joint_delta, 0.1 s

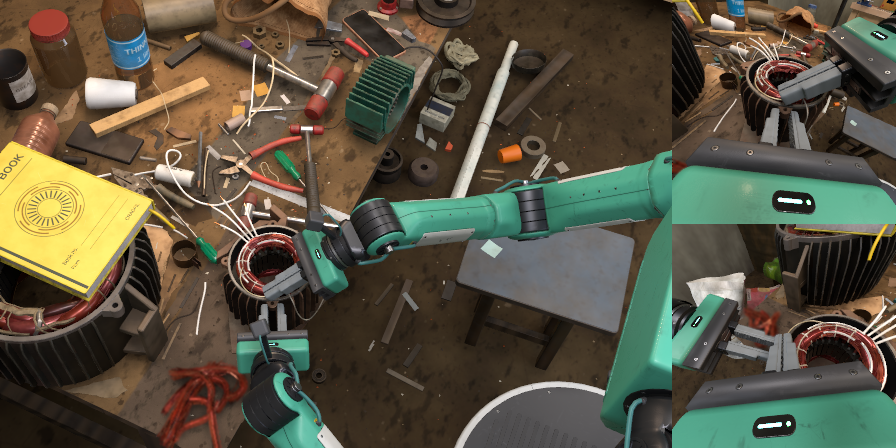R joints 38 7 -43 98 -153 59 7, 671 94 147, 62 61 -50, 70 -71 0, 1. L joints 25 23 -18 98 -106 61 -43, 660 118 120, 43 -81 -40, -88 -47 0, 16. Torso joints 559. Camera 342 660 1339, 20 -51 -83, -91 -41 3

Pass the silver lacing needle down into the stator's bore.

R509499503507504515504499 L501499498497499501500494
